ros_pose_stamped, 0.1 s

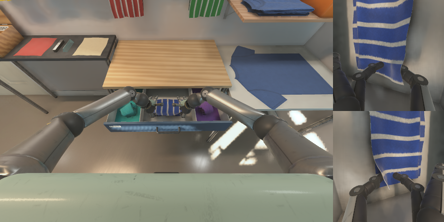R 605 -103 696, 30 21 -93, 95 2 31, 19, tips 0 -19 145, 23 100 132, 0 17 147, -23 102 130. L 610 87 690, 30 -21 -93, -95 0 -30, 20, tips 0 19 145, 23 -102 129, 0 -18 147, -23 -102 129. Base. Head 0 57. Camera 125 0 1451, 54 0 -84, 0 -100 0
right_pose: {position: {x: 0.6047, y: -0.1028, z: 0.6960}, orientation: {x: 0.677, y: 0.712, z: 0.182, w: 0.036}}
right_gripper: {position: 0.0189}
right_thumb: {thumb_x: 0.0000, thumb_y: -0.0191, thumb_z: 0.1452}
right_index: {index_x: 0.0230, index_y: 0.1001, index_z: 0.1315}
right_middle: {middle_x: 0.0000, middle_y: 0.0174, middle_z: 0.1471}
right_ring: {ring_x: -0.0230, ring_y: 0.1023, ring_z: 0.1295}
left_pose: {position: {x: 0.6095, y: 0.0874, z: 0.6902}, orientation: {x: -0.685, y: 0.705, z: -0.181, w: 0.035}}
left_gripper: {position: 0.0199}
left_thumb: {thumb_x: 0.0000, thumb_y: 0.0195, thumb_z: 0.1448}
left_index: {index_x: 0.0230, index_y: -0.1024, index_z: 0.1290}
left_middle: {middle_x: 0.0000, middle_y: -0.0181, middle_z: 0.1465}
left_ring: {ring_x: -0.0230, ring_y: -0.1024, ring_z: 0.1290}
base: {forward: 0.0000, left: 0.0000, turn_left: 0.000}
head: {pan: 0.001, tilt: 1.002}

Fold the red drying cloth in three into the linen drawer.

right_pose: {position: {x: 0.6046, y: -0.1028, z: 0.6964}, orientation: {x: 0.677, y: 0.712, z: 0.182, w: 0.036}}
right_gripper: {position: 0.0216}
right_thumb: {thumb_x: 0.0000, thumb_y: -0.0213, thumb_z: 0.1452}
right_index: {index_x: 0.0230, index_y: 0.1028, index_z: 0.1292}
right_middle: {middle_x: 0.0000, middle_y: 0.0192, middle_z: 0.1466}
right_ring: {ring_x: -0.0230, ring_y: 0.1018, ring_z: 0.1300}
left_pose: {position: {x: 0.6099, y: 0.0872, z: 0.6914}, orientation: {x: -0.685, y: 0.704, z: -0.181, w: 0.035}}
left_gripper: {position: 0.0233}
left_thumb: {thumb_x: 0.0000, thumb_y: 0.0215, thumb_z: 0.1448}
left_index: {index_x: 0.0230, index_y: -0.1030, index_z: 0.1286}
left_middle: {middle_x: 0.0000, middle_y: -0.0196, middle_z: 0.1465}
left_ring: {ring_x: -0.0230, ring_y: -0.1030, ring_z: 0.1286}
base: {forward: 0.0001, left: 0.0000, turn_left: 0.000}
head: {pan: 0.001, tilt: 1.000}
